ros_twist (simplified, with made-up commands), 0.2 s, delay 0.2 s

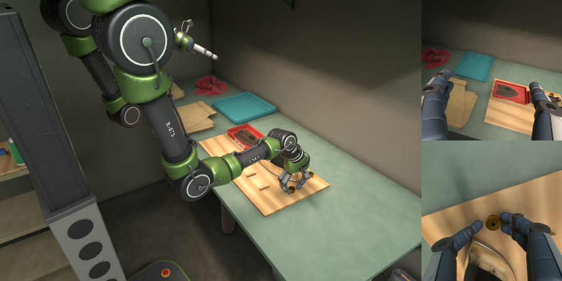R 569 -281 931, 0 0 -100, -92 39 0, 30, tips 0 -24 146, 12 23 147, -12 23 147. L 550 222 1334, 82 0 -58, 0 -100 1, 126, tips 0 75 145, 12 -74 147, -12 -74 147. Base. Camera -109 -708 1646, 49 68 -55, 79 -61 -4

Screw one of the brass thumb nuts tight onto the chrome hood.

right_twist: {linear: {x: 0.000, y: 0.000, z: 0.000}, angular: {x: 0.00, y: 0.00, z: 0.00}}
right_gripper: {position: 0.017}
right_thumb: {thumb_x: 0.000, thumb_y: 0.016, thumb_z: -0.005}
right_index: {index_x: 0.000, index_y: -0.001, index_z: -0.005}
right_middle: {middle_x: 0.000, middle_y: -0.003, middle_z: -0.005}
left_twist: {linear: {x: 0.000, y: 0.000, z: 0.000}, angular: {x: 0.00, y: 0.00, z: 0.00}}
left_gripper: {position: 0.126}
left_thumb: {thumb_x: 0.000, thumb_y: 0.000, thumb_z: 0.000}
left_index: {index_x: 0.000, index_y: 0.000, index_z: 0.000}
left_middle: {middle_x: 0.000, middle_y: 0.000, middle_z: 0.000}
cmd_vel: {linear: {x: 0.000, y: 0.000}, angular: {z: 0.00}}
